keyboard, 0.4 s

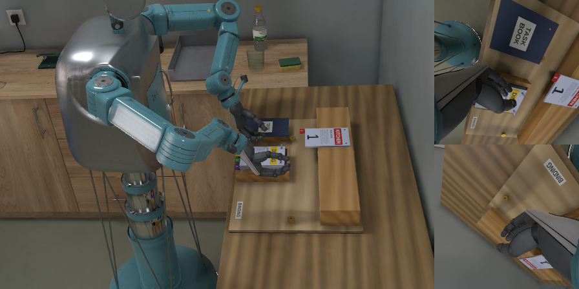R 90 1110 1434, 99 0 -11, 0 100 0, 17, tips 15 31 124, 21 63 125, 4 63 125. L 34 1175 1703, 78 33 -53, 27 -94 -19, 18, tips 15 -30 124, 21 -63 125, 4 -63 125. Base. Camera 2138, -6 58 81, 99 10 0

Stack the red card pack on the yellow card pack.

R> x1 L> d83 f6 w22 k3 q6 l4
